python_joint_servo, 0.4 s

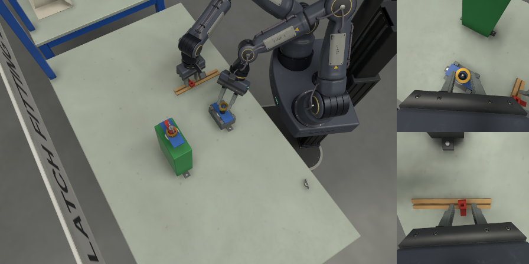R joints -2 57 37 72 -50 76 -71, 551 -31 41, 0 0 -100, 87 49 0, 40. L joints -86 58 -76 113 5 41 67, 437 131 102, 36 45 -82, 77 -63 -1, 35. Torso joints 492. Base. Camera 611 711 1158, -5 -41 -91, -99 11 1
right.servo_j([-0.033, 0.999, 0.650, 1.253, -0.877, 1.330, -1.247])
right.gripper.move(0.040)
left.servo_j([-1.499, 1.007, -1.321, 1.967, 0.079, 0.723, 1.167])
left.gripper.move(0.035)
torso.move(0.492)
base.move(0.000, 0.000, 0.000)

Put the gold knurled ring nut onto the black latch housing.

right.servo_j([-0.034, 1.000, 0.650, 1.251, -0.877, 1.330, -1.247])
left.servo_j([-1.491, 1.011, -1.312, 1.972, 0.083, 0.710, 1.166])
left.gripper.move(0.025)
